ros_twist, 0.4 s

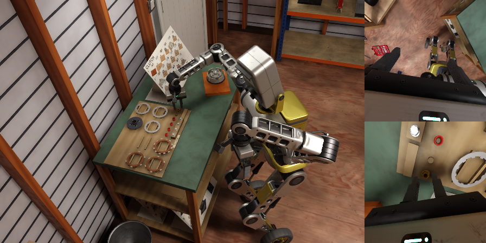R 365 -457 46, -1 1 -100, 100 -6 -1, 30. L 283 287 466, 0 0 -100, 0 -100 0, 110. Base. Camera 573 967 1527, -10 -66 -75, -96 26 -10

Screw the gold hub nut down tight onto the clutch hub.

right_twist: {linear: {x: 0.004, y: 0.000, z: -0.032}, angular: {x: 0.00, y: 0.00, z: 0.16}}
right_gripper: {position: 0.027}
left_twist: {linear: {x: 0.000, y: 0.000, z: 0.000}, angular: {x: 0.00, y: 0.00, z: 0.00}}
left_gripper: {position: 0.110}
cmd_vel: {linear: {x: 0.000, y: 0.000}, angular: {z: 0.000}}
